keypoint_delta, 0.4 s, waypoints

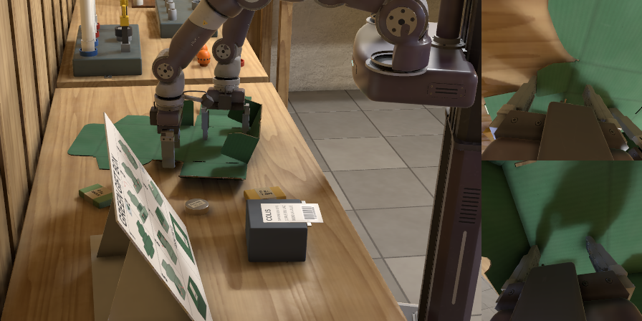R -25 751 1795, -1 99 -14, -100 0 5, 92. L -152 733 1639, 1 100 7, 5 -7 100, 91. Base. Camera 1568, 1 42 91, 100 -2 0

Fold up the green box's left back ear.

R501511500504499495495499497 L500471506500490501502505545 B500500500
